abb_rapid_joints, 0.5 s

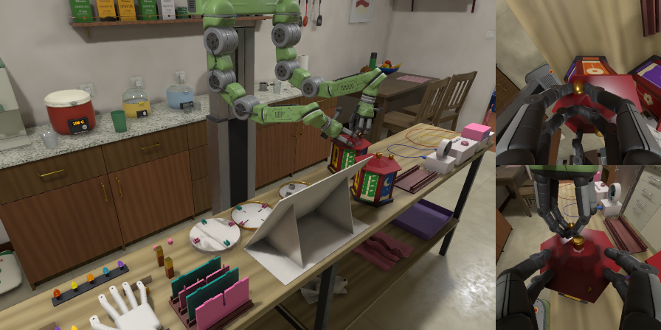R joints -16 -2 43 61 77 -91 52, 539 126 180, 15 81 -57, 98 -18 0, 80, tips 18 -48 147, 18 48 147, -18 48 147, -18 -49 147. L joints 8 7 50 55 82 -163 -139, 535 222 172, -8 -15 -98, 88 -48 0, 11, tips 20 13 146, 18 -13 146, -18 -5 143, -18 5 143. Torso joints 830. Base. Camera 1258 -1021 709, -68 57 -46, 64 77 0
T_ROB_R: MoveAbsJ [-15.9,-2.1,43.3,60.9,76.6,-91.0,52.0], vmax, fine, tool0;
T_ROB_R: g_MoveTo 79.8;
T_ROB_R: Set_thumb [18.4,-48.2,147.0];
T_ROB_R: Set_index [18.4,47.6,146.9];
T_ROB_R: Set_middle [-18.4,48.0,147.0];
T_ROB_R: Set_ring [-18.4,-48.9,146.6];
T_ROB_L: MoveAbsJ [7.6,7.1,49.8,55.3,82.2,-162.6,-139.2], vmax, fine, tool0;
T_ROB_L: g_MoveTo 10.7;
T_ROB_L: Set_thumb [19.7,13.2,145.7];
T_ROB_L: Set_index [18.4,-13.4,146.3];
T_ROB_L: Set_middle [-18.4,-5.1,143.2];
T_ROB_L: Set_ring [-18.4,5.3,143.2];
Set_torso [829.9];
Set_base [0.0,0.0,0.0];

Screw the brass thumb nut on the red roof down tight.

T_ROB_R: MoveAbsJ [-15.9,-1.0,40.5,62.1,76.4,-91.2,51.9], vmax, fine, tool0;
T_ROB_R: g_MoveTo 80.2;
T_ROB_R: Set_thumb [18.4,-48.4,146.9];
T_ROB_R: Set_index [18.4,47.3,146.9];
T_ROB_R: Set_middle [-18.4,50.9,146.6];
T_ROB_R: Set_ring [-18.4,-48.2,146.9];
T_ROB_L: MoveAbsJ [8.0,5.0,53.0,53.4,75.9,-154.8,-136.6], vmax, fine, tool0;
T_ROB_L: g_MoveTo 17.5;
T_ROB_L: Set_thumb [19.8,17.2,145.3];
T_ROB_L: Set_index [18.4,-17.0,146.0];
T_ROB_L: Set_middle [-18.4,-8.3,143.0];
T_ROB_L: Set_ring [-18.4,8.0,143.4];
Set_torso [832.3];
Set_base [0.1,0.2,0.0];
